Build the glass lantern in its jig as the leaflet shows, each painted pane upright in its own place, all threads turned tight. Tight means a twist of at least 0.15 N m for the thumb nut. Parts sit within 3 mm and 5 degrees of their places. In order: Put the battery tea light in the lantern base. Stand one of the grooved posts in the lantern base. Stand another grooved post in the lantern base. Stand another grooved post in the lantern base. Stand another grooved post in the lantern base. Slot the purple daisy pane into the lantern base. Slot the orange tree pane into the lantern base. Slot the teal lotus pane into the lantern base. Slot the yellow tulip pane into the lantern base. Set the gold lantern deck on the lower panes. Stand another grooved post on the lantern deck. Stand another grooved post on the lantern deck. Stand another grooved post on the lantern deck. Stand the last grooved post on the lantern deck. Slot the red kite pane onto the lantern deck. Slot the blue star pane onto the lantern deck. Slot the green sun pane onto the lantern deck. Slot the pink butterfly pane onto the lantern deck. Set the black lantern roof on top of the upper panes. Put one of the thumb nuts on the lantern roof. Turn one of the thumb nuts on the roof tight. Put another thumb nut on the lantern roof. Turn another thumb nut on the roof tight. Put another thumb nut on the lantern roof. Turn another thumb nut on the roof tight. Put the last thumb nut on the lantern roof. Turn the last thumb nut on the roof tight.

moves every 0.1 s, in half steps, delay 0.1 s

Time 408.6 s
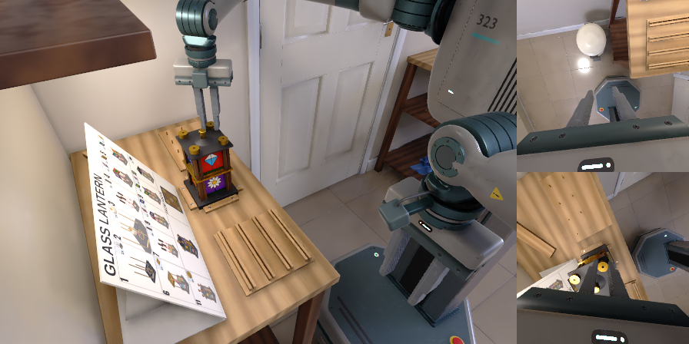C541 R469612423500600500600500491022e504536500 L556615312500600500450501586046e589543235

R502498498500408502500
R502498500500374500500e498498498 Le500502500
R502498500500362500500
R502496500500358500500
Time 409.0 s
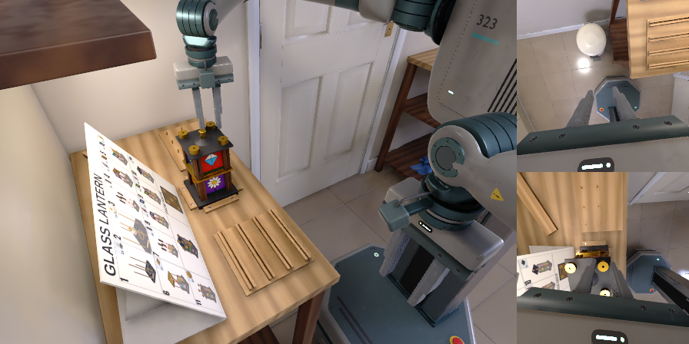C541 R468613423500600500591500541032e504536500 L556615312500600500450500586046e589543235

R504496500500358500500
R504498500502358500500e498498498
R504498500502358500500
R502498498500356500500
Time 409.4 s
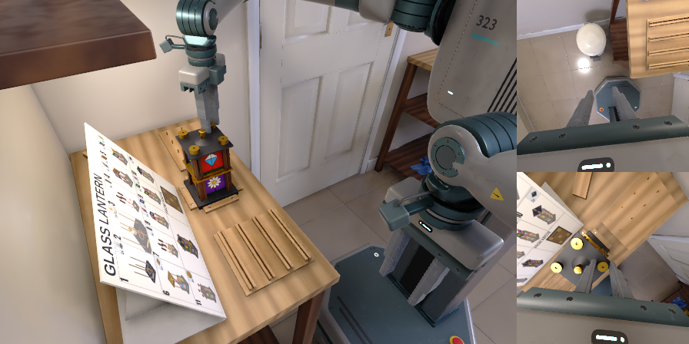C541 R469613423500600500522500598032e504536500 L556615312500600500450501586046e589544235

R502496498500356500500
R502498498500358500500e496500496
R502498500500358502500
R504498500500358502500
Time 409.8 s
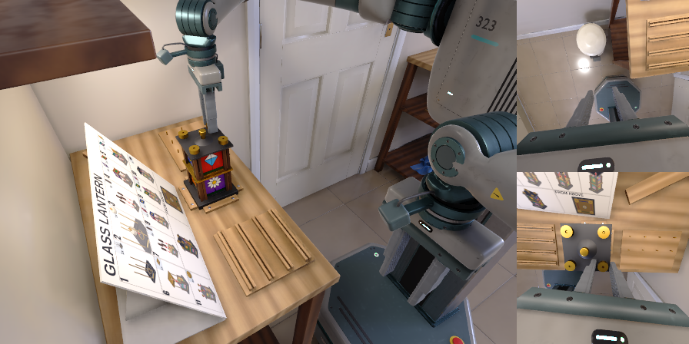C541 R468612423500600500452500588032e504537500 L556615312500600500450501586046e589543235

R504498500502358502500e497496494
R502498498502358500500
R502496498502356500500
R502496498500356500500
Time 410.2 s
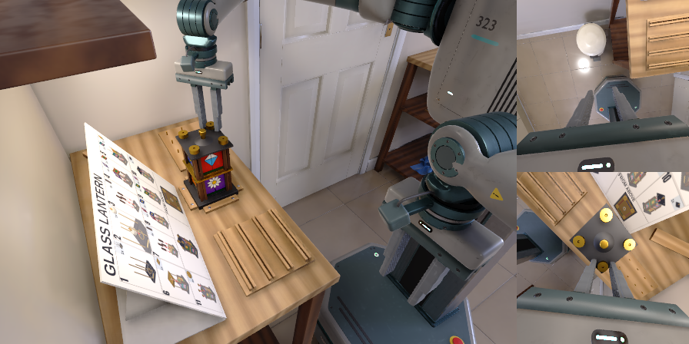C541 R469612423500600500401500514032e504536500 L556615312500600500450501586046e589544235

R504498500500358500500e498500498
R504498500500358500500
R502498500500358502500
R502498498500358502500e497496494
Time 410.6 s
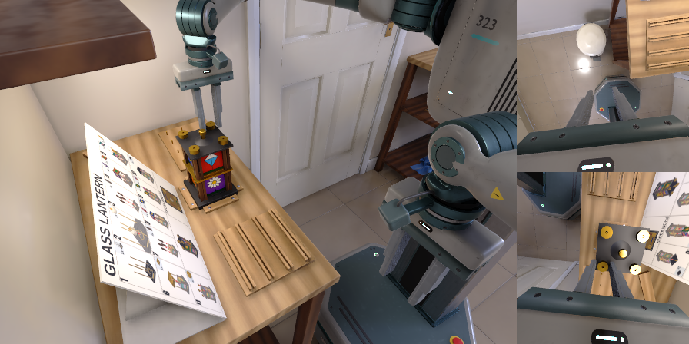C541 R469612423500600500423500436032e504537500 L556615312500600500450501586046e589543235

R502498500500358502500
R502496498500356500500
R504496500502356500500
R502498500502358500500e496498496
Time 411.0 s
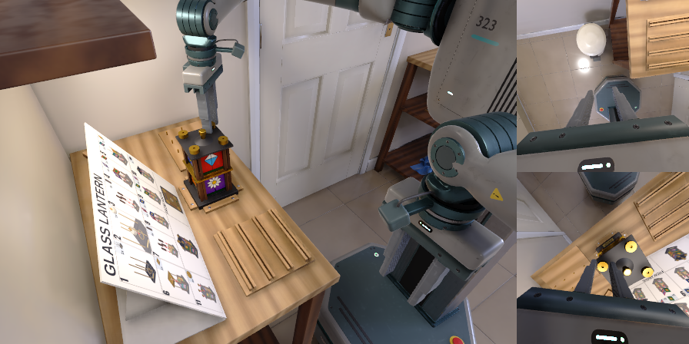C541 R469612423500600500495500400032e504536500 L556615312500600500450501586046e589543235

R502498500500358500500
R502498498500358500500
R504498498500364500500
R504498498500404500500
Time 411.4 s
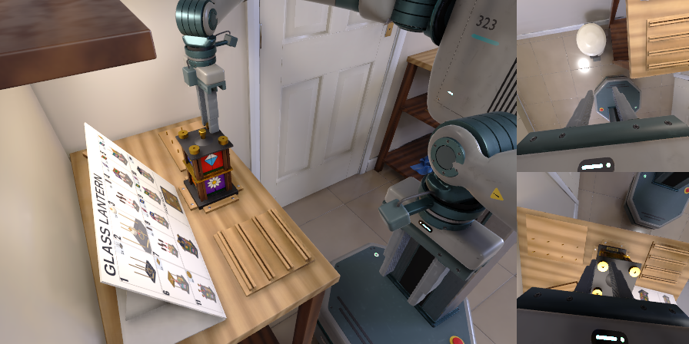C541 R469612423500600500570500428032e504536500 L556615312500600500450500586046e589543235

R502498500500448500500
hold
hold
hold
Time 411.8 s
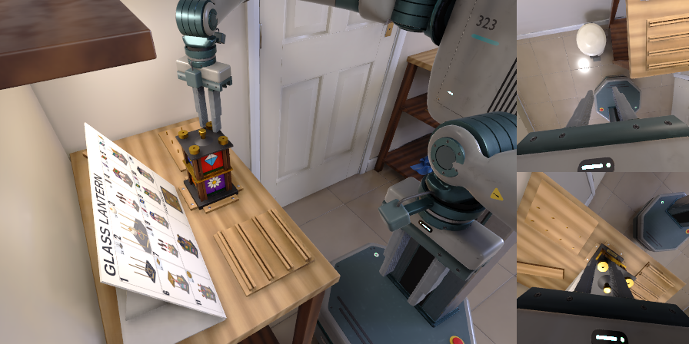C541 R468613423500600500584500446032e504537500 L556615312500600500450500586046e589543235

hold
R504496498500546500482e498494498
R504496498500592500500
R504498498500626502500
R502498498500638500500e496500496
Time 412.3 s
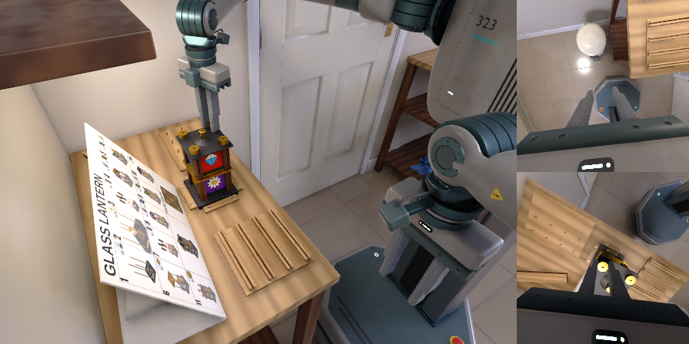C541 R469612423500600500564500423023e504536500 L556615312500600500450501586046e589543235

R502498498500642500500
R502498498500642500500
R504498498500642500500e498498498
R504498498500642500500
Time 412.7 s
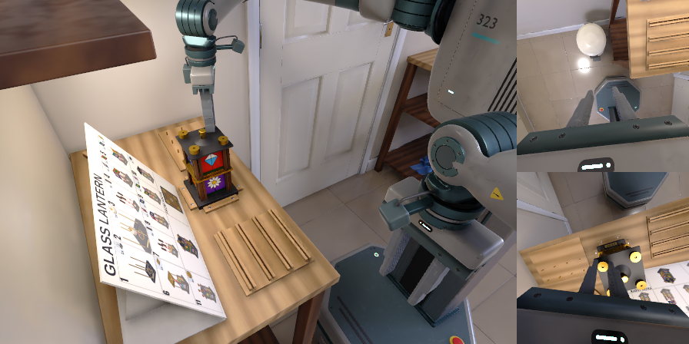C541 R468613423500600500488500401022e504537500 L556615312500600500450501586046e589543235

R504498498500644500500
R504498498500644500500
R502498498500642500500e498498498
R502498498500642500500
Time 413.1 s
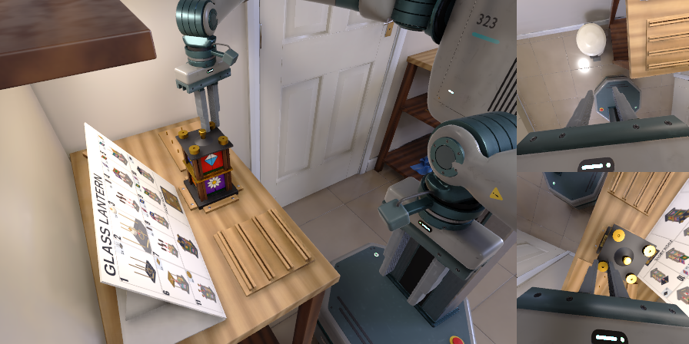C541 R469613423500600500418500442022e504537500 L556615312500600500450501586046e589543235

R502498498500642500500
R502498498500644500500
R502498498500644500500e498498498
R502498498500644500500
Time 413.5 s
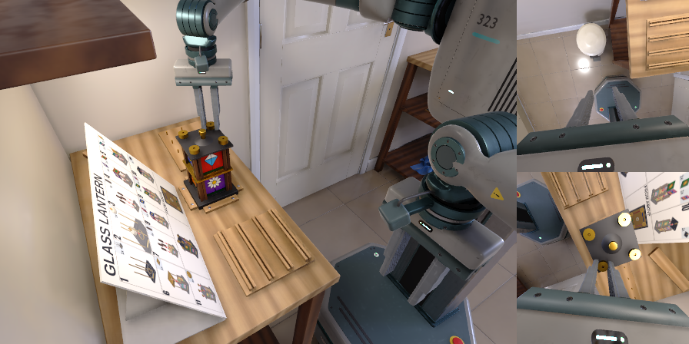C541 R469613423500600500402500521022e504537500 L556615312500600500450501586046e589543235

R502498498500642500500
R502498498500642500500e498500498
R502498498500642500500
R502498498500642500500
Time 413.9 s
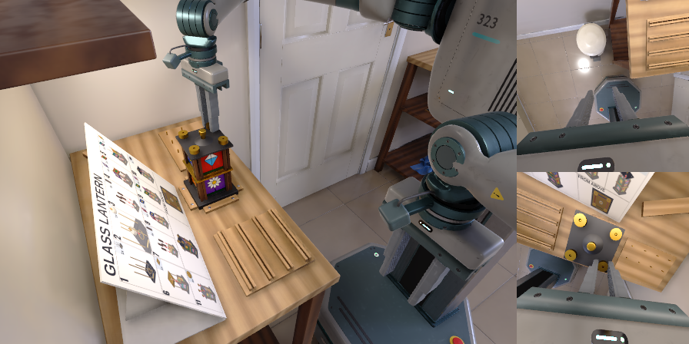C541 R469613423500600500449500586022e504536500 L556615312500600500450501586046e589543235

R502498498500644500500e498498498
R502498498500644500500
R502498498500644500500
R502498498500642502500
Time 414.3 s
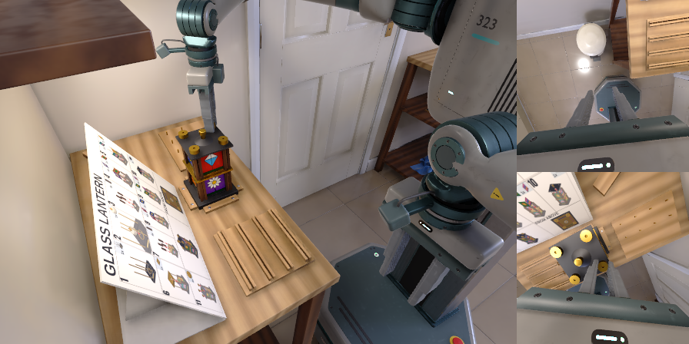C541 R469613423500600500529500596022e504536500 L556615312500600500450501586046e589543235

R502498498500642502500e498500498
R502498498500642502500
R502498500500642500500
R502498500498636500500e498496496
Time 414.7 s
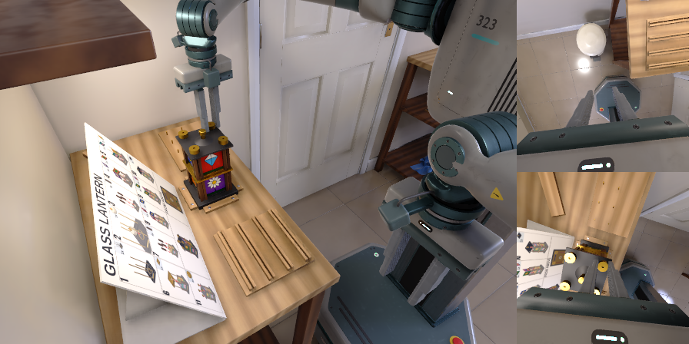C541 R469613423500600501590500543022e504537500 L556615312500600500450501586046e589543235

R502498500498598502500
hold
R502498500500520502500
hold
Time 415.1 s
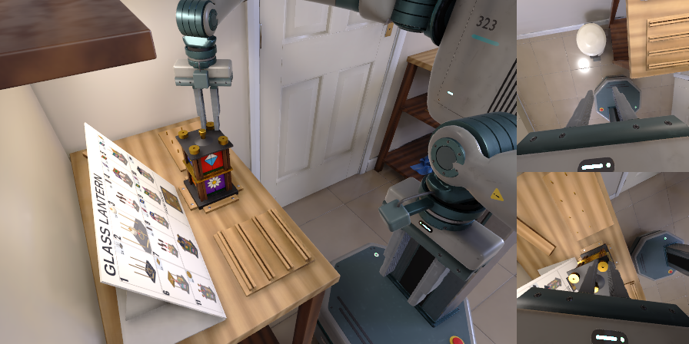C541 R469613423500600500600500493022e504536500 L556615312500600500450500586046e589543235

hold
hold
R502498500500454500510
R502498500500408500500
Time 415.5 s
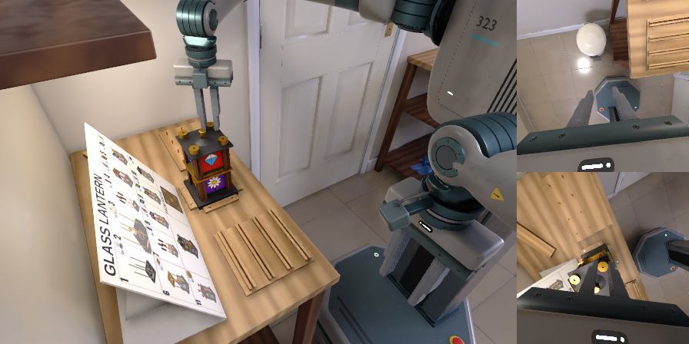C541 R469613423500600500600500492023e504536500 L556615312500600500450500586046e589543235

R502498498500372500500
R502498498500362502500e498498498
R504498498500358502500
R504498498502358502500
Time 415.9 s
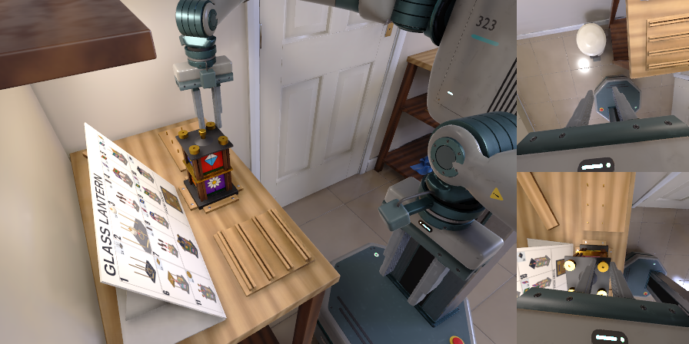C541 R468613423500600500581500558032e504536500 L556615312500600500450501586046e589543235

R504498500502356500500
R502498500502356500500e495496492
R502496500500358500500
R502496498500358500500
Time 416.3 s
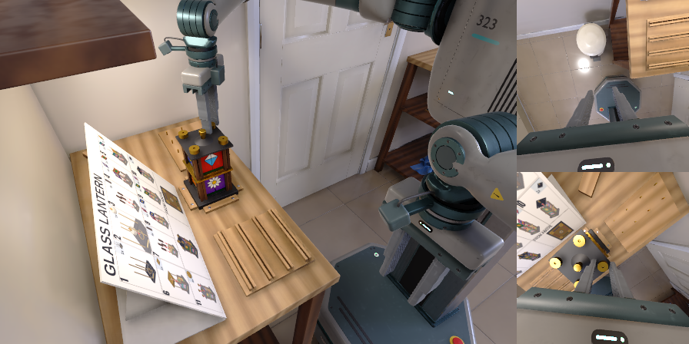C541 R469613423500600500522500598032e504537500 L556615312500600500450500586046e589543235

R504496498500358500500
R502498500502358500500
R502498500502358502500e498498498
R502498500500356502500
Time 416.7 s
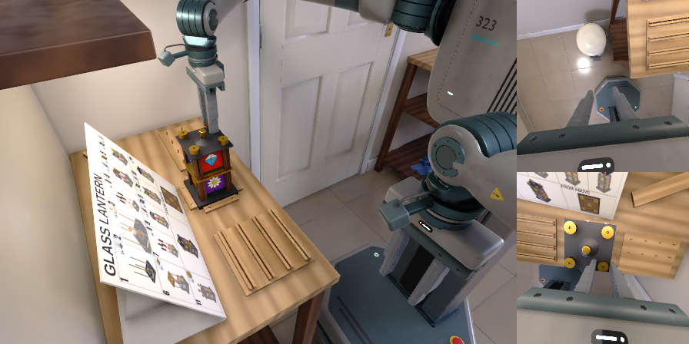C541 R469613423500600500435500576032e504537500 L556615312500600500450500586046e589543235

R502498498500356500500
R504498498500356500500
R502498498502358500500e495500494
R502498500502358500500
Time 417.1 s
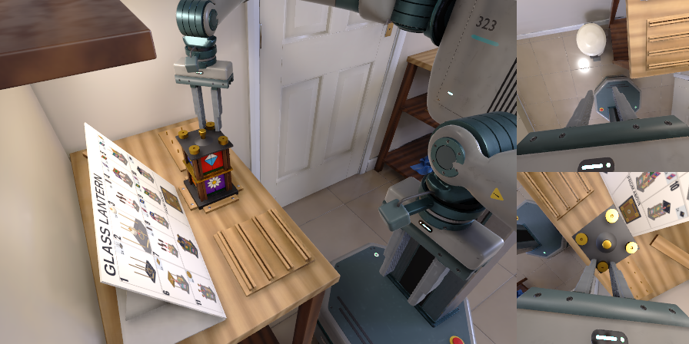C541 R469613423500600500400500503032e504537500 L556615312500600500450500586046e589543235

R502496500500358502500
R502498500500358500500e498496498
R504498500500358500500
R502498498500358500500
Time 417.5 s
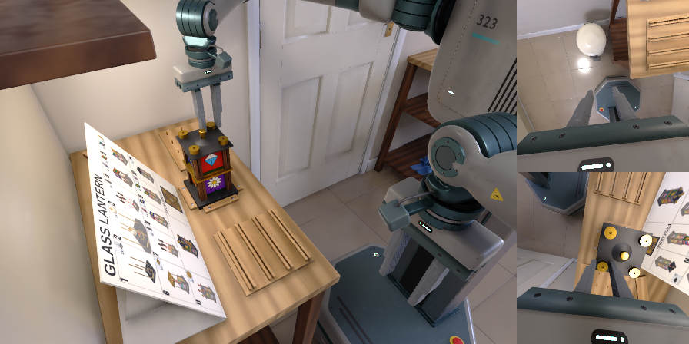C541 R469613423500600500430500429032e504536500 L556615312500600500450501586046e589543235

R502498498500356502500
R502496498500356502500e498498496
R504496500500356502500
R504496500500358500500
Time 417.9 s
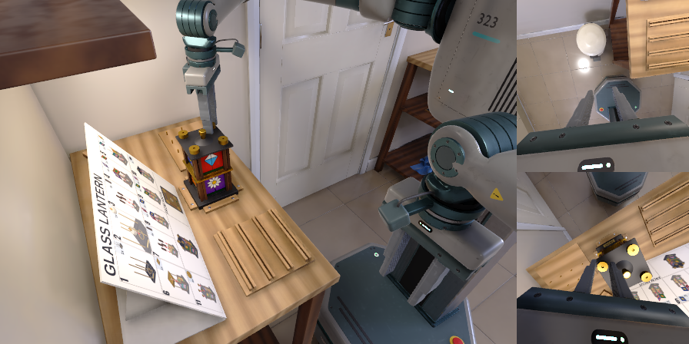C541 R468613423500600500506500400032e504536500 L556615312500600500450500586046e589543235

R502496500500358500500
R502498498500366500500e495498492
R502498498500404500500
R502498498500448500500
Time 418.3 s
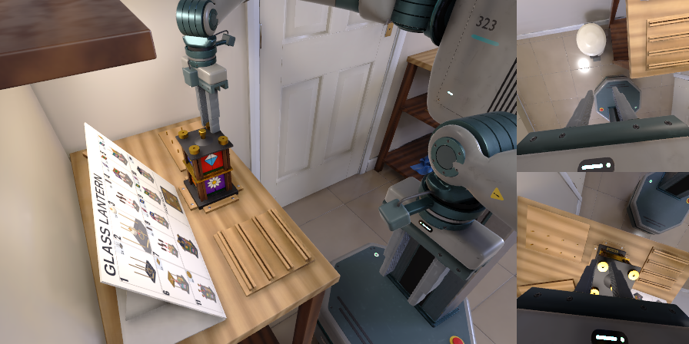C541 R468613423500600500576500434032e504536500 L556615312500600500450501586046e589543235

hold
R504498500
hold
hold
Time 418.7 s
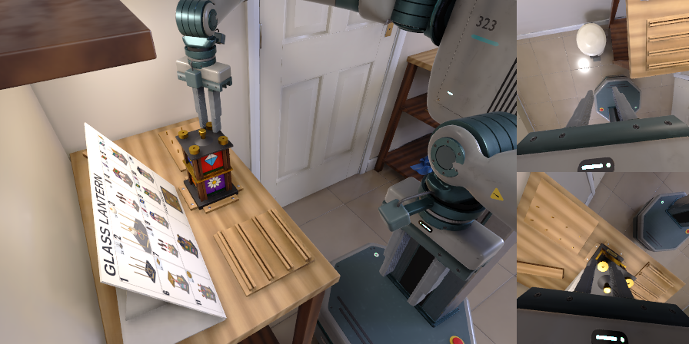C541 R469613423500600500584500446032e504536500 L556615312500600500450501586046e589543235

hold
R502498498500546500482
R502498498500592500500
R502498498500626500500e496500496
R502498498500638500500
